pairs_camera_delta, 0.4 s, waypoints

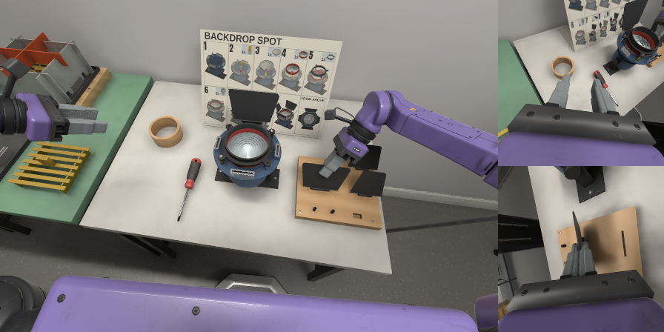R 213 13 654, -48 72 51, 13 -51 85, 5. L -349 -104 533, 57 -10 81, 66 64 -39, 42. Base. Head 4 59. Camera 1415, 0 -52 -86

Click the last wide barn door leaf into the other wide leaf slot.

R: position x=-13 y=-37 z=-75 rotation rx=+1.6 ry=+14.3 rz=+23.0 grip=-5 | L: position x=+0 y=+0 z=+0 rotation rx=+0.0 ry=-0.1 rz=+0.0 | base forward=+0 left=+0 turn_left=+0.0
